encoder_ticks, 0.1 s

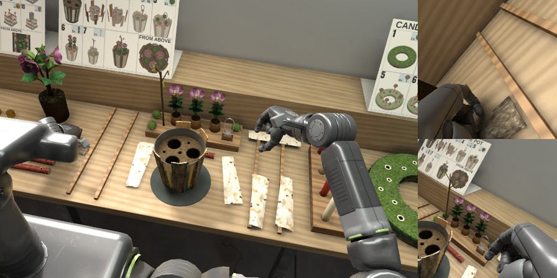R joints 132 84 -110 105 114 -60 10, 437 -340 1177, 5 39 -92, 95 28 16, 26, tips 15 18 124, 15 76 125, 6 43 74, -10 40 66, -21 39 60. L joints 49 46 -58 96 30 -71 43, 544 276 859, 1 17 -98, -100 0 -1, 32, tips 15 -15 108, 16 -79 108, 6 -44 74, -10 -40 66, -21 -40 59. Torso joints 326. Base. Camera -176 -280 1796, 68 8 -73, 17 -98 6
3548,3002,794,3246,3344,1368,2160,26,15,18,124,15,76,125,6,43,74,-10,40,66,-21,39,60,2601,2568,1392,3144,2384,1245,2541,32,15,-15,108,16,-79,108,6,-44,74,-10,-40,66,-21,-40,59,326,0,0,2048

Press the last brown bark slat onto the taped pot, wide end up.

3548,3002,794,3246,3344,1368,2160,26,15,19,124,15,75,125,6,43,74,-10,41,65,-21,39,60,2598,2567,1392,3141,2381,1249,2542,29,15,-16,108,16,-78,108,6,-44,74,-10,-40,66,-22,-40,59,326,0,0,2048
